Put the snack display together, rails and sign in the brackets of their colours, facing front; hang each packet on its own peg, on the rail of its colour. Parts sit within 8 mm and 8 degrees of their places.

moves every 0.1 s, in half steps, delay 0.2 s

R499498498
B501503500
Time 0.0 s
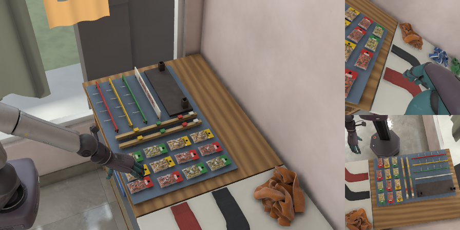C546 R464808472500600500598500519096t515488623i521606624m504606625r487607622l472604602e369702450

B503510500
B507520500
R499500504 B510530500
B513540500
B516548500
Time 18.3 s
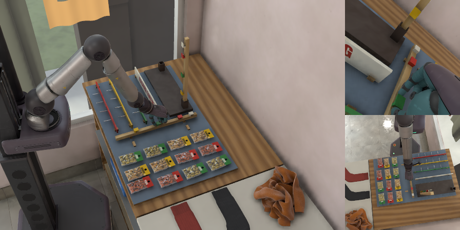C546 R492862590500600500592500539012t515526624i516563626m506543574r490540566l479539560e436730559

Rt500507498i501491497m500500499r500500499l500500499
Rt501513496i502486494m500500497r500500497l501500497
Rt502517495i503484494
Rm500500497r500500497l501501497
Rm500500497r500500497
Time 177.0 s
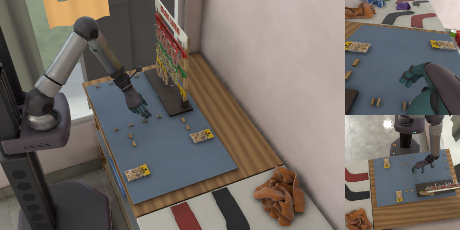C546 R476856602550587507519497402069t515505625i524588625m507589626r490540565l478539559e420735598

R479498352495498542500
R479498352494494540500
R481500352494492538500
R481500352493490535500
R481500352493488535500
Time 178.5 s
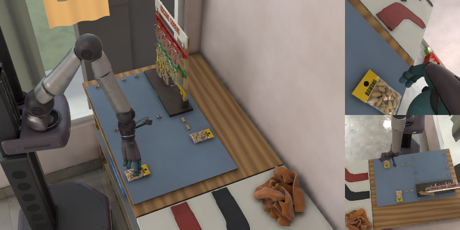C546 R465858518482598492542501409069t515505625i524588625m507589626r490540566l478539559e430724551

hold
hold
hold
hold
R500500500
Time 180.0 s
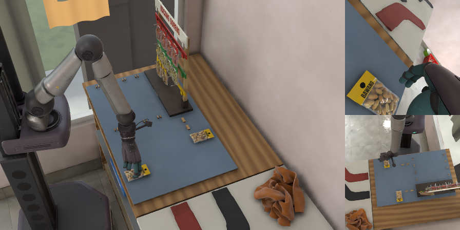C546 R465859517481598491543500410069t515505625i524588625m507589626r490540566l478539559e431724551

hold
hold
R498518501t500501500i500498500m500498500
R498536501501502498500t500504500i500495500m500495500
R498552501
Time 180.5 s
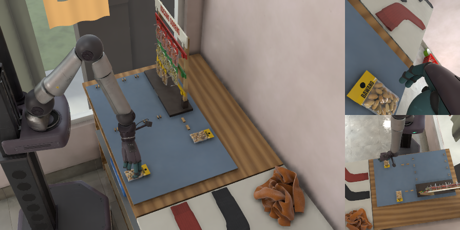C546 R465859517481598491543500410069t515505625i524588625m507589626r490540566l478539559e431724551

R498550499t500504500i500495500m500495500
R498534499t500503500i500495500m500495500
R498518499t500503500i500495500m500495500
Rt500504500i500495500m500494500
Rt500504500i500499500m500494500
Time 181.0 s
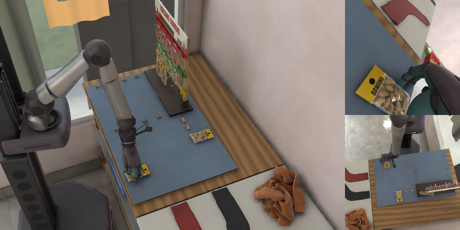C546 R465867518482598491542500409056t515510625i524581625m506581626r490540566l478539559e438731553

Rt500499500i500501500m500494500
Rt500503500i500498500m500498499
Rt500508499i500496499m500497498r500500497l501500498
hold
Rt501508499i500496499m500496499r500500497l501501497
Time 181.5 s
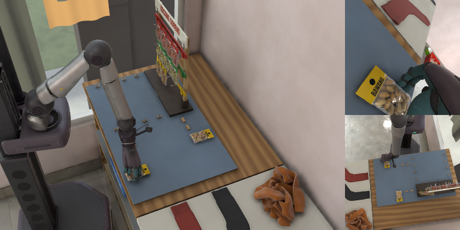C546 R465868518482598491542500409051t515511625i524578626m506576626r490540566l478539559e438731553

Ri500496500r500500497
R499496498r500500497l500500498
R498490499t500507500r500500497l500500498
R498478499
R500468508501500498500r500501498l500501498
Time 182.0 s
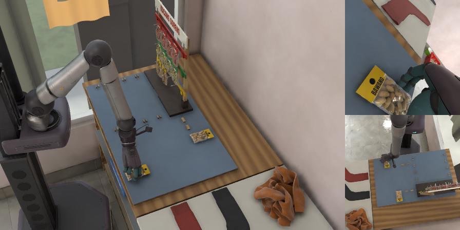C546 R465868518482598491542500409048t515513624i524577625m507576625r490540561l479540555e438731553

R503464536504500491500
R508468572509500482500
R512474609511500474500r500501499l500501499
R518480629513502468500e469482564
R517484637513502466500e473488569
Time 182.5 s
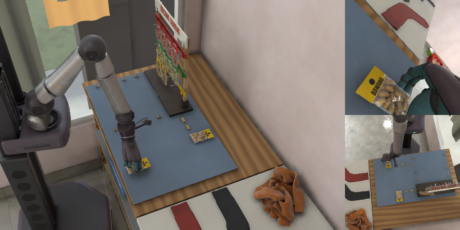C546 R466862524488599494542500409048t515514625i524577625m507576625r490541559l478541553e433727554

R519486640513502466500e475494570
R521488640513502466500e480500567
R521490638514504464500e482508568
R521492638514504464500e483512570
R521494638514502462500
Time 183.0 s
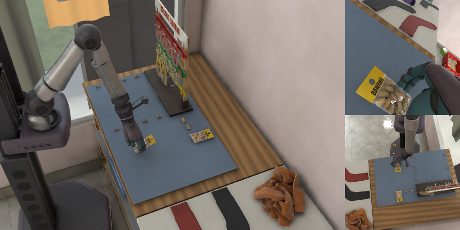C546 R471859553511599503540498409048t515514625i524576625m507576625r490542558l478542552e428724567

R521492640514502462500
R521494640515502460500
R521494640517502459500
R521494638518500457500
R519494638518500455500
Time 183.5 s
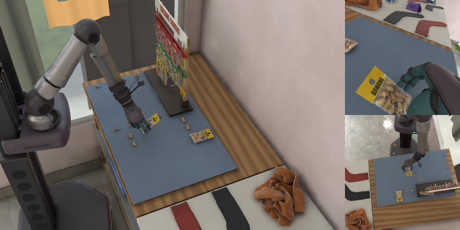C546 R477857583537592512538496407047t515514625i524576625m507576625r490542558l478542552e424728582

R520496636519500453500
R518498633521500454500
R519498629522498454500
R519498625522496454500
R519500623522496454500
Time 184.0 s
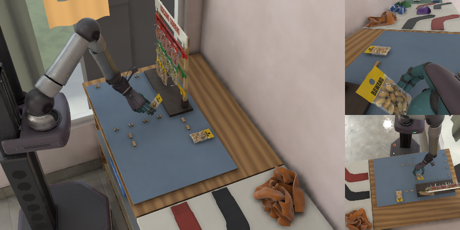C546 R482856612564574522536497407047t515514625i524576625m507576625r490542558l478542552e421737599

R523500618522496454500e472582575
R525500610521496458500
R526500588517496467500
R523500560510498478500
R517498531
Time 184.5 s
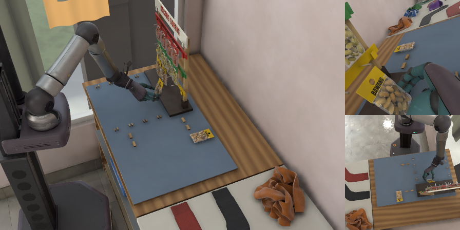C546 R488855637582546533538500407047t515514625i524576625m507576625r490542558l478542552e416752614

R509498513
hold
hold
R499498498
hold
hold
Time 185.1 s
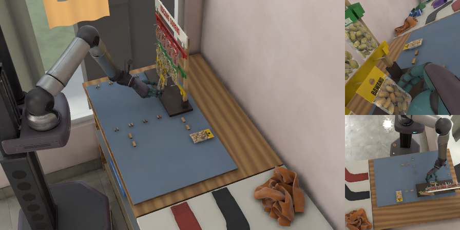C546 R491855643585539535538500408047t515514625i524576625m507576625r490542558l478542552e415759618

hold
R497496495
hold
hold
R499498498
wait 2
R510500503503498495500
R523502508506496491500
R532504513
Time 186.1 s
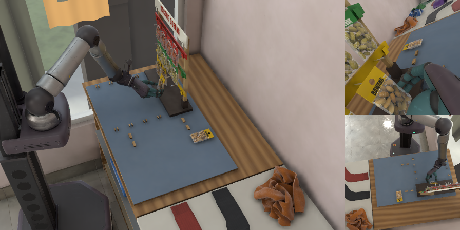C546 R490855643585539535538500408047t515514625i524576625m507576625r490542558l478542552e415759618

R536502514
R538504514502498499500
R536504514
R527504509
hold
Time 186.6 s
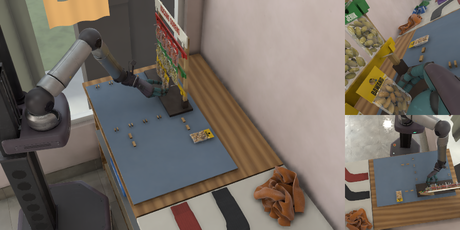C546 R497856646586535538540501408047t515514625i524576625m507576625r490542558l478542552e417763618

hold
Rt501508499i499495500m500496500r499501499
hold
hold
Rt500504500i500498500m500498500
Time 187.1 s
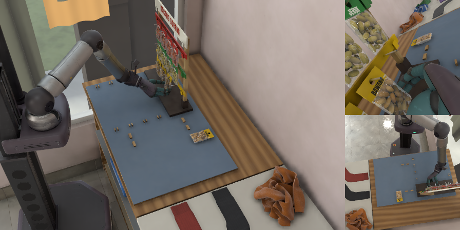C546 R500856647585535538541501409047t515514624i524576626m507576625r490542557l478542552e418765618

R497498497t500500501i501500500m500500499r501500500
R482498491t500498500i500503500m500503500
R468496481498500501500t500496500i500505500m500505500
R465484462493498511500t500490500i500511500m500512500r500499502l500500502
R476472442489498520500t500493500r500498503l500498503
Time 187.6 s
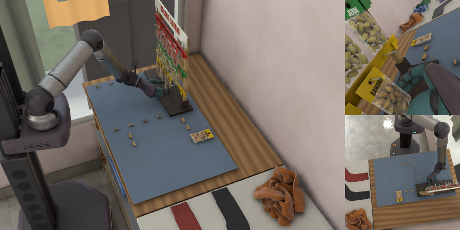C546 R499856647585535538541501409051t515512625i524578626m507577626r491542557l478542552e418764618

R500462421485498531500r500497504l500499502
R518460408483500539500r499499505l501498503
R535460400484502545500t500501500l501499503e528406416
R540464397486504546500r500501503l501499503e530416409
R544470396490506547500r500500502l500500502e534428403
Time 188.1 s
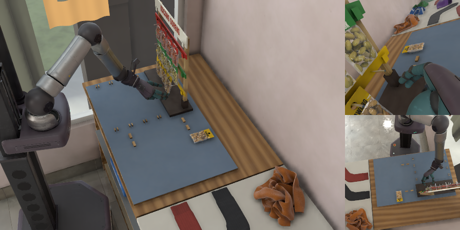C546 R497851633577553535541500409068t515505625i524588626m507588625r490540563l479539556e419751610

R547476394492508547500r500500502l500500502e539444401
R551482394493510548500
R553486394493510548500
R555492395492512545500
R558496398490512545500
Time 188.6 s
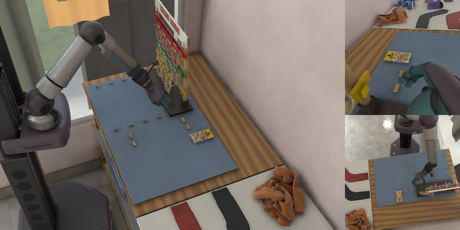C546 R506847612557578527535507407068t515505625i524588626m507588625r490540566l479539559e427736591

R560502400488510546500
R563506403488508546500
R566510408486506546500
R567514412484504545500
R568518423480498544500
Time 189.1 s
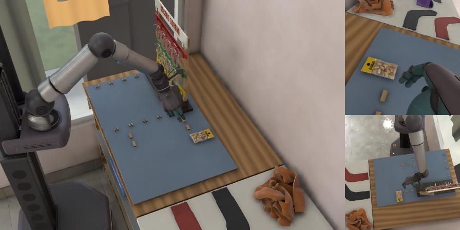C546 R518848591530594517525509404068t515505625i524588626m507588625r490540566l479539560e438737572

R568522431478492544500
R566524445479486542500
R564524455479482540500
R558526468483480535500
R549526478484478529500
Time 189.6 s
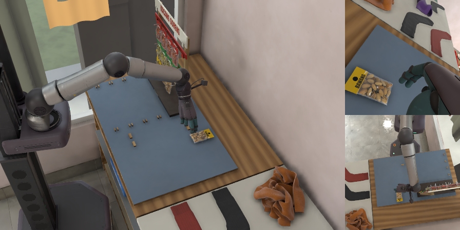C546 R531853576499600503526503404068t515505625i524588626m507588625r490540566l479539560e451755565

R534526488489480520500
R520522493493486513500
R509514498496492507500
hold
R501500498
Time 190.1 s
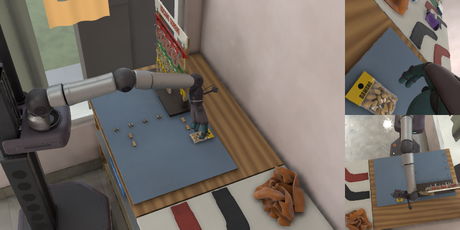C546 R539858572482598492538500408068t515505625i524588626m507588625r490540566l479539560e457777569

hold
hold
hold
hold
hold
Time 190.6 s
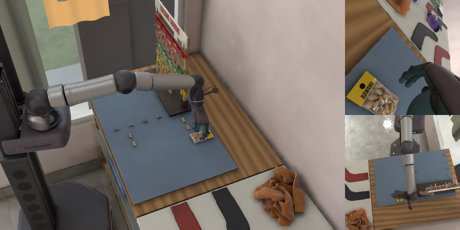C546 R539859572480598492539500408068t515505625i524588626m507588625r490540566l479539560e457781570

hold
hold
hold
hold
hold
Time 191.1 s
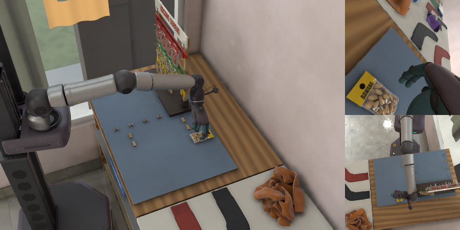C546 R539859572481598492539500408068t515505625i524588626m507588625r490540566l479539560e457781570

R496516499502500499500t500503500i500497500m500495500
R496536501
R496550501i500497500m500495500
R496550501t500503500i500496500m500495500
R496534499m500495500
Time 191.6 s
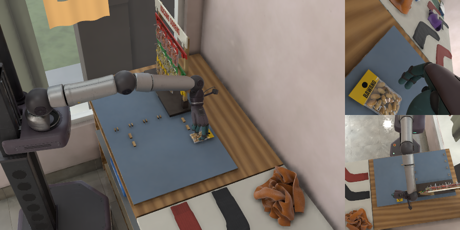C546 R539862573481598492539500408062t515508625i524585626m507584625r490540566l479539560e457781570

R496518499t500503500i500496500m500495500
Rt500503500i500495500m500495500
Rt500503500i500495500m500495500
Rt500504500i500494500m499500500
Rt500500499i500499500m500499500
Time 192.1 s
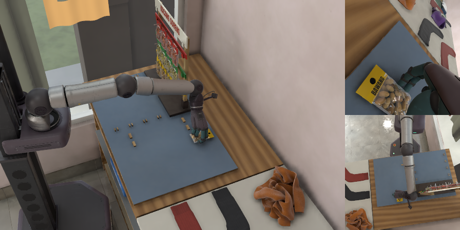C546 R539868573481598492539500408052t515511625i524579626m507577626r490540566l479539560e457787570

Rt500505499i499498499m500497499r500500499l500500499
Rt500507499i499497499m500495499r500500497l501500497
Rm500496499
Rt500508500i500495500m500495499r500500497l501500497
R499494498r500500497
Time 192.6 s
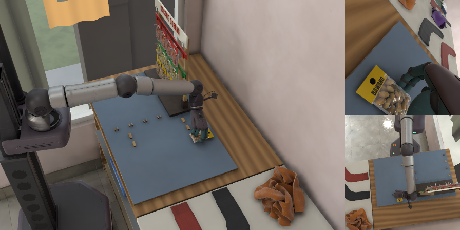C546 R539868573481598492539500408050t515512624i524577625m506576625r490540564l479539558e457787570

R499490498r500500497l500500498
R497476497501500498500r500500497l500500498
R494464498501502496500
R486454505507510489500r500501498l500501498
R476454512513518483500e490408485
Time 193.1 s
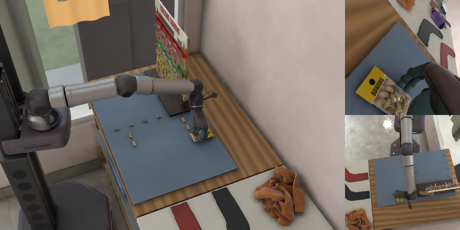C546 R539866573481598492539500408048t515513625i524576626m506574625r490540560l479539554e457786570

R461458521519524474500
R454462527521526468500r500501499l500501499
R444468533522526462500
R441470536521524460500
R435472541520520458500
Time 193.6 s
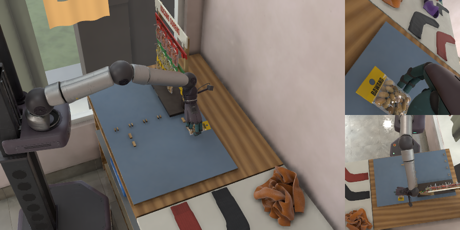C546 R534858577497600504527505404047t515513625i524576626m506574625r490541558l478541552e455766567

R432474546516514455500
R426478553513508452500
R423482558511502451500e433430565
R424486560507498452500
R426488561503494451500
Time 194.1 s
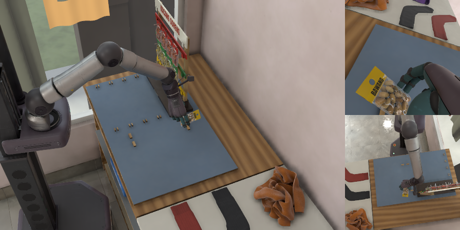C546 R522852587530594515519510402047t515513625i524575626m506574625r490541558l478541552e445745569

R429492564501492451500
R431498566499488450500
R432502571501486451500
R435508574501486451500
R438512577505486450500
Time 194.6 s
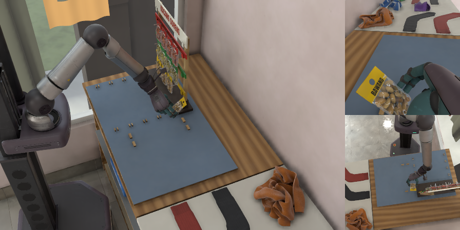C546 R508850601559579519527503404047t515513625i524575626m506574625r490541558l478541552e431737587

R444518580509486451500
R451522582515488452500
R464524581520490458500
R483520570519492466500
R499516551516494477500t502507499r499501499
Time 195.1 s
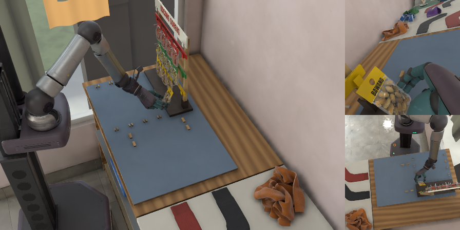C546 R497853618580553529536497407047t515513625i524575626m506574625r490541558l478541552e420746607

R507508529
R505504512505498495500
hold
R498498499501500498500
Rt499507499
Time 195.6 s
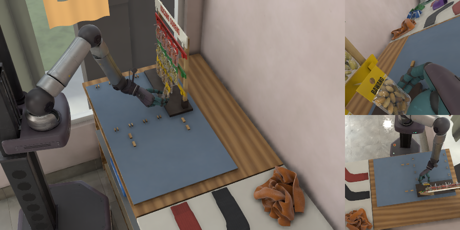C546 R497855627585540536539500408047t516513624i524576626m506574625r490542557l478541552e418755614

hold
hold
R512500501499498496500
R523500506498496493500
R534502511496496493500
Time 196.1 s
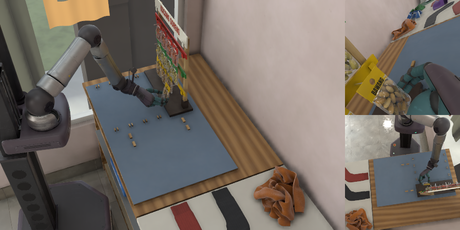C546 R497855627585539536539500408047t515513624i524575626m506574625r490542557l478541552e418756614

R536500512497498495500
R538502514
R536504514e510522503
R525504509
hold
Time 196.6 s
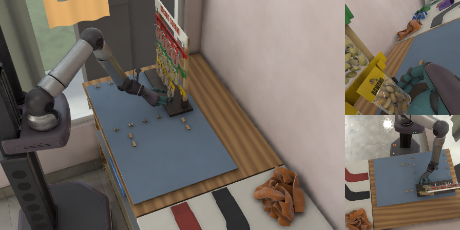C546 R504856630586537536540497408047t515513624i524575626m506574625r490542557l478541552e420760615

hold
hold
Rt501505500i500498499m500497499
R497500497t500502500i500499500m500499500
R484498492t500499500i500501500m500501500
R464494486t500497500i500503500m500504500
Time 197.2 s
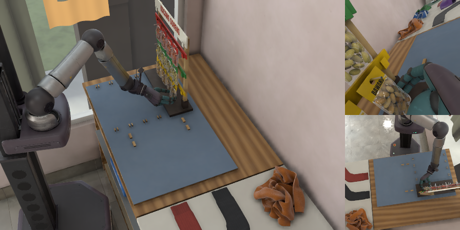C546 R507856631586537536540497408047t515513624i524575625m506574625r490542557l478541552e421762615

R441478487501498502500t500495500i500505500m500505500
R425458495503496503500t500493500i500510500m500511500r500499504l500499503
R417434509505494505500t500496500
R414414521505494505500t500499500
R413402531507496506500r500500502l501498503
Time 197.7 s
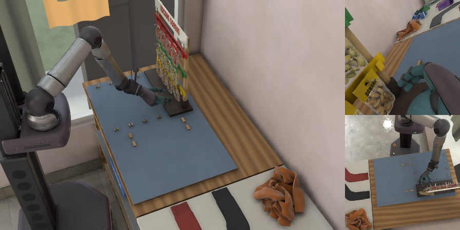C546 R499854629585537537541498409059t515508624i524582626m507581625r490542558l478541553e417757615

R412398535507496506500r500500502l501498503
R412398535507496506500r500500502l501499503
R412398535507496504500r500500502
R410398534507496504500r500500502e436418454
R410398534507496504500r500500502l500501501
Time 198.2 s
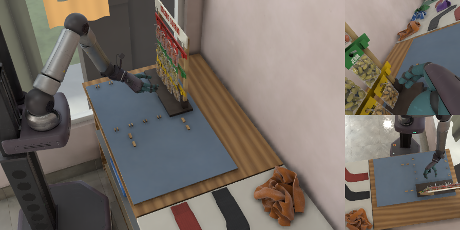C546 R481835635582539542544503410065t515507624i524587625m507587625r490541563l479538558e406737609

R410398534507494506500
R412398535506492508500
R414398535506492510500r500499501
R416396536506492510500
R419400532506492510500
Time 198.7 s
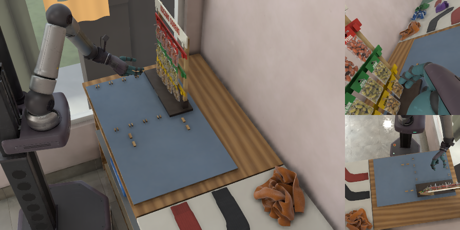C546 R463814643579540547547509412065t515507624i524587625m507587625r490541565l478539559e394720597

R425408532504492507500
R440428523503494505500
R456448517
R475470508
hold
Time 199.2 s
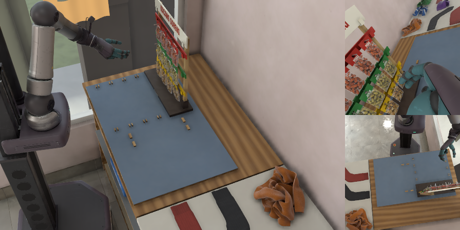C546 R447795650573544552551515416065t515507624i524587625m507587625r490540566l478539559e386710584

hold
hold
hold
hold
hold
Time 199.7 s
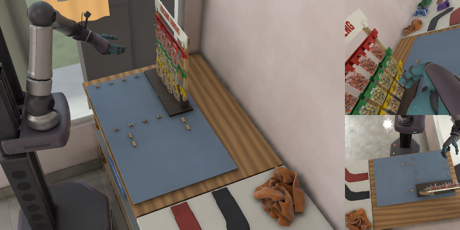C546 R444791651573544553552516416065t515507624i524587625m507587625r490540566l478539559e385709582

R501500498
hold
hold
hold
hold
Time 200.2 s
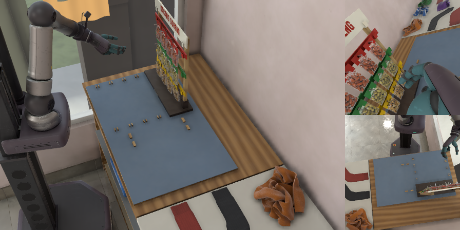C546 R444792652573544553552516416065t515507624i524587625m507587625r490540566l478539559e385710582

hold
hold
hold
hold
hold
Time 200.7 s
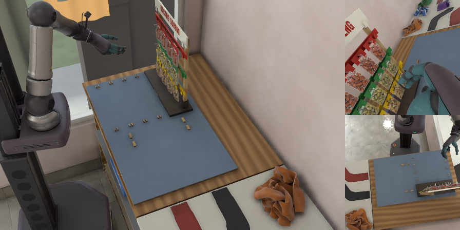C546 R444792652573544553552516416065t515507624i524587625m507587625r490540566l478539559e385710582

hold
hold
hold
hold
hold
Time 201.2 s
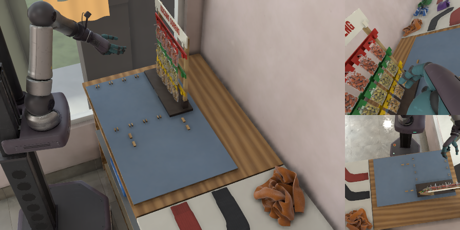C546 R444792652573544553552516416065t515507624i524587625m507587625r490540566l478539559e385710582

hold
hold
hold
hold
hold
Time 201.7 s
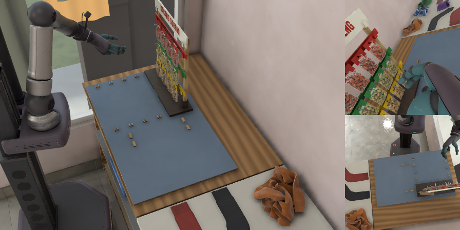C546 R444792652573544553552516416065t515507624i524587625m507587625r490540566l478539559e385710582

hold
hold
hold
hold
hold
